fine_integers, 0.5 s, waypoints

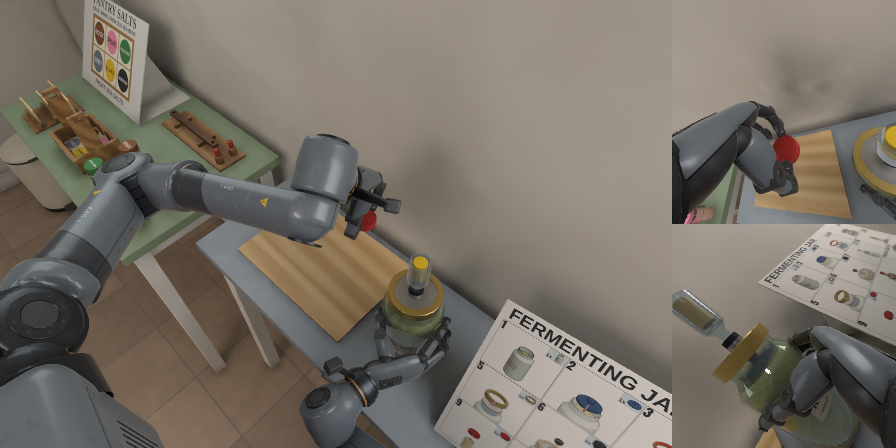R 543 62 909, 81 58 -8, 59 -81 1, 96, tips 17 -12 122, 29 108 123, 6 106 125, -18 105 121. L 549 201 1064, -6 -2 -100, -86 -50 6, 22, tips 17 -20 108, 26 -72 109, 6 -45 63, -14 -43 56. Base. Camera 244 -160 1630, 36 52 -77, 78 -62 -6
54257,6240,90872,-19469,-6395,-17993,9600,1675,-1228,12167,2924,10770,12272,560,10621,12463,-1783,10518,12080,54859,20071,106450,26822,-15445,-680,2216,1669,-1979,10807,2627,-7191,10863,560,-4497,6350,-1360,-4329,5615,0,0,0

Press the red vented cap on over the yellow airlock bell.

54374,6152,90852,-19484,-6405,-17968,8817,1482,1675,12368,3414,8864,12779,760,8722,12563,-2484,9428,12296,55134,8944,110138,26052,-16379,-802,707,1899,-2981,10505,2528,-6300,10554,560,-4499,6341,-1345,-4285,5652,-3,3,2
